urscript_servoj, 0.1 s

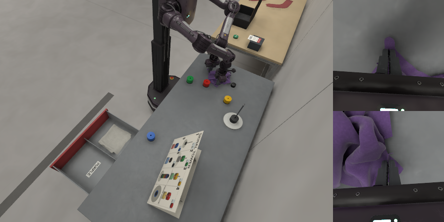R joints 81 15 -120 70 -56 2 -73, 513 -99 815, 0 0 -100, 66 -75 0, 3. L joints 72 10 -110 84 -65 -16 122, 395 -3 813, 1 0 -100, 68 73 0, 2. Torso joints 812. Base. Camera 658 -1172 1937, -27 46 -85, 84 54 3
servoj([1.4139, 0.2592, -2.1018, 1.2198, -0.9815, 0.0412, -1.2788]) # right
rq_move(249) # right
servoj([1.2635, 0.1664, -1.9241, 1.4747, -1.1346, -0.2711, 2.1251]) # left
rq_move(250) # left
set_torso([0.812])
set_base([0.000, 0.000, 0.0000])

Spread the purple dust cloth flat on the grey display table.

servoj([1.4584, 0.2860, -2.0814, 1.2859, -1.0213, 0.0369, -1.2530]) # right
rq_move(247) # right
servoj([1.2976, 0.1896, -1.8898, 1.5374, -1.1854, -0.2632, 2.1622]) # left
rq_move(247) # left
set_base([0.000, 0.000, -0.0002])
